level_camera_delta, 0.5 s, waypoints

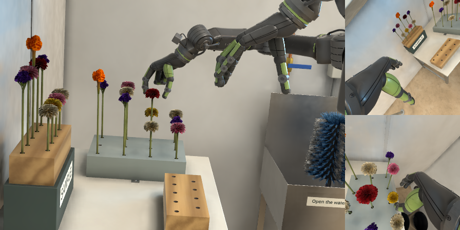R -21 406 1785, -15 96 -23, -84 0 55, 53, tips 15 13 124, 23 81 125, 6 81 125, -10 40 66, -21 39 60. L 167 205 1039, 0 100 0, 95 0 -31, 96, tips 15 12 123, 21 -106 124, 4 -106 125, -13 -107 122, -28 -104 102. Base. Camera 631, 2 26 97, 100 -8 0

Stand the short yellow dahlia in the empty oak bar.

R499501501500501500501t500500500i500500500m500500500r500500500l500500501 L501499500500500500500 B500500500
